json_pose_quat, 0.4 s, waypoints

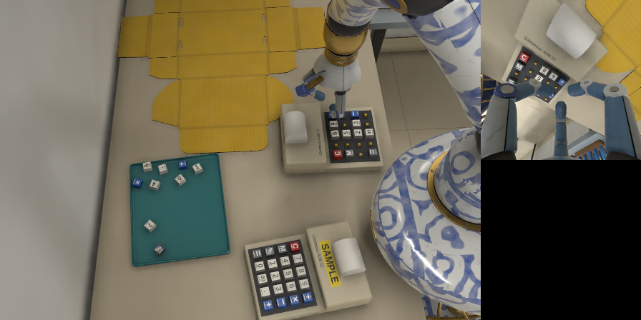R 268 -248 107, 0 0 -100, 10 -99 0, 25, tips 0 -21 132, 18 10 133, -18 10 132. Base. Camera 443 350 974, 2 -48 -88, -100 4 -4
{"arm": {"position": [0.268, -0.248, 0.107], "rotation": [0.001, -0.999, -0.052, -0.001], "gripper": 0.025, "thumb": [0.000, -0.021, 0.132], "index": [0.018, 0.010, 0.133], "middle": [-0.018, 0.010, 0.132]}, "base": [0.000, 0.000, 0.000]}

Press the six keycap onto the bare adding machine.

{"arm": {"position": [0.389, -0.224, 0.114], "rotation": [0.000, -0.990, -0.141, 0.000], "gripper": 0.026, "thumb": [0.000, -0.021, 0.133], "middle": [-0.018, 0.011, 0.132]}}
